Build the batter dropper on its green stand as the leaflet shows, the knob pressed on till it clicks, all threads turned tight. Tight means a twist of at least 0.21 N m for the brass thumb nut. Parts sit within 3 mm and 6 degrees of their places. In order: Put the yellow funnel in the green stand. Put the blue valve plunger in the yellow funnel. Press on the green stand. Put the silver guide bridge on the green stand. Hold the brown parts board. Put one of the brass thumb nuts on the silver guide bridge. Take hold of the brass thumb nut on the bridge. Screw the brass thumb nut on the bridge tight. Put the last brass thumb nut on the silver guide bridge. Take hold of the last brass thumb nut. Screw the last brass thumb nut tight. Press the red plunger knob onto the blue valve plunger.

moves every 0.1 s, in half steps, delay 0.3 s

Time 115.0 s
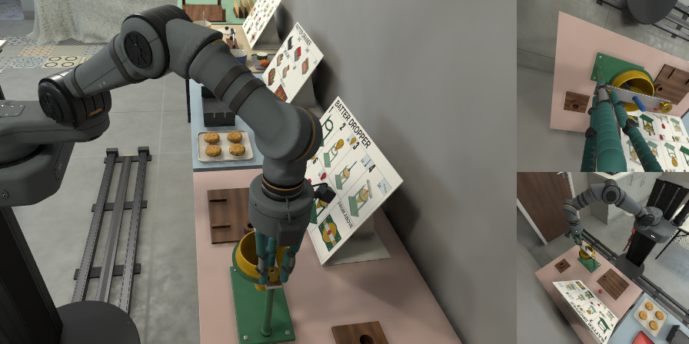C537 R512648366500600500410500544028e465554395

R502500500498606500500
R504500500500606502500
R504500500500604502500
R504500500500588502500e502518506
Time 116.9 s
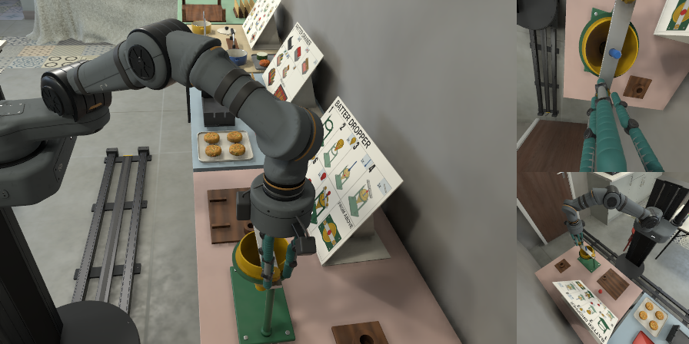C537 R513648366500600500540500592037e465560398

R500500500500394500500
R500500500502392500500
R500500500502392500500
R500500500502392498500
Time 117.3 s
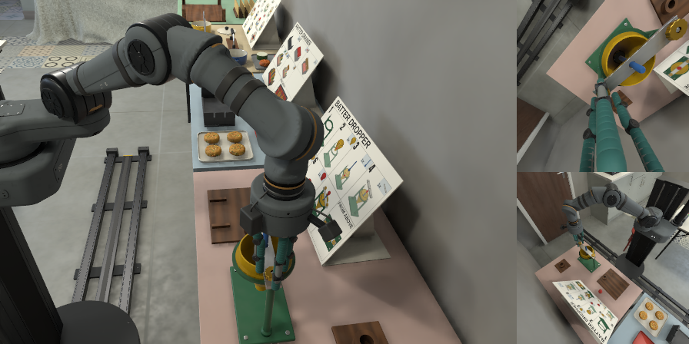C537 R512648366499600500477500597037e465557397

R500500500500394498500
R500500500500394500500
R500500500500392500500
R500500498502392500500
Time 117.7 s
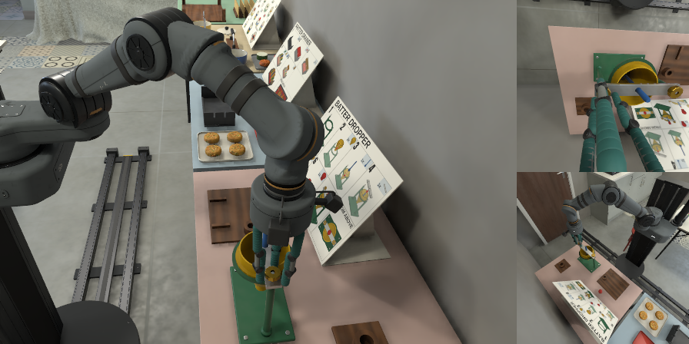C537 R513648366500600500409500542037e465554395

R500500500502392500500
R498500500500394500500
R500500500500394500500
R500500500502394500500
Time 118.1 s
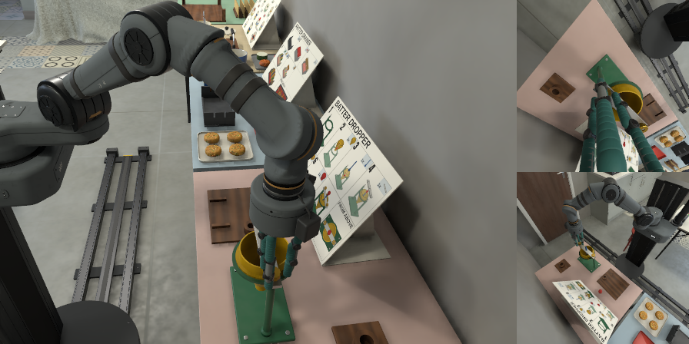C537 R513648366499600500407499464037e465552393

R500500500502396500500
R498500500500412500500
R500500502500434500500
R500500502500462500500
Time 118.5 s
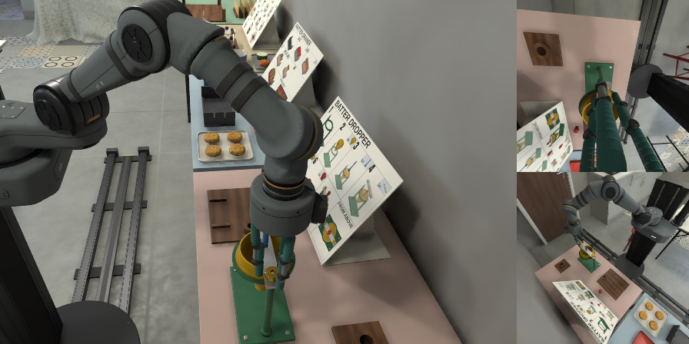C537 R513648366499600500460500408037e465550392

hold
hold
hold
R500500498500502500463
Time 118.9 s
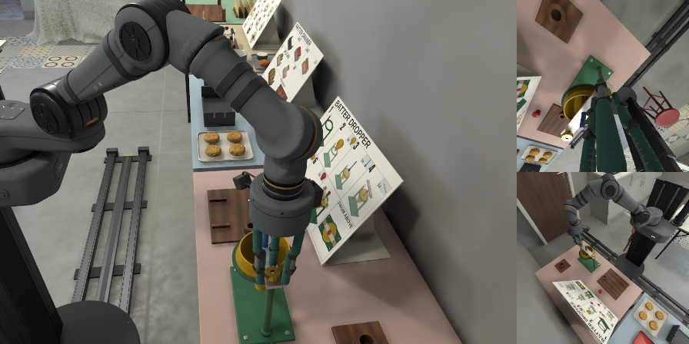C537 R512648367500600500499500400037e464550391

hold
hold
R500500500500506500500
R500498502500522500500
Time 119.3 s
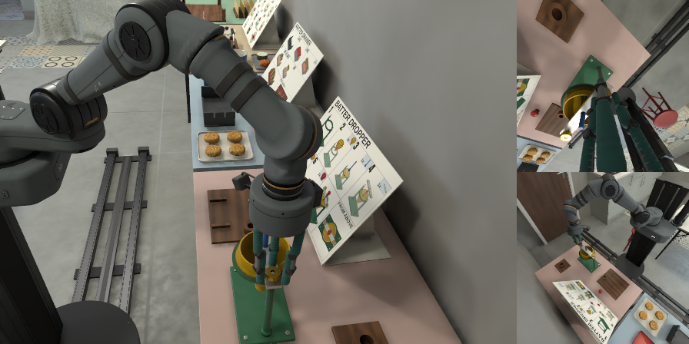C537 R512648366500600500499500400032e464550391

R502498502500542500500
R502498500500568500500
R502498500500590500500
R502498500500602500500
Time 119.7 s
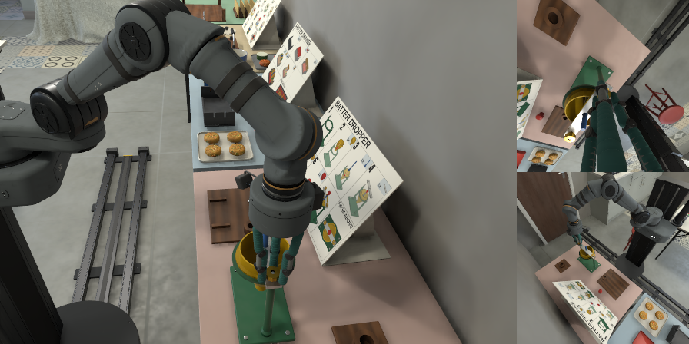C537 R512648366499600500488500401028e464550391

R502498502500604500500
R502498502500604500500e501514514
R502498502500604500500
R502498502498604500500
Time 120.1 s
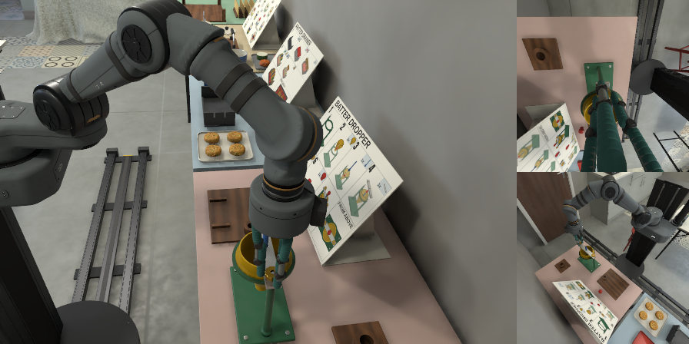C537 R512649366499600500423500437028e465551393

R502498500498604500500
R502498500500604500500
R502498500500604500500
R502498500500604500500
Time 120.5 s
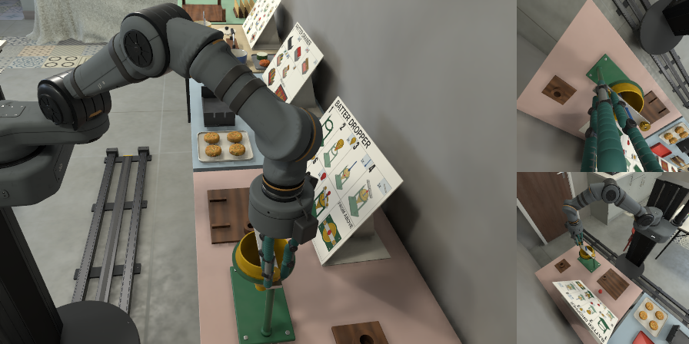C537 R512649366500600500400500499028e465553394

R502498500500602500500
R502498500500584502500
R504498500500564502500
R502498500500546500500
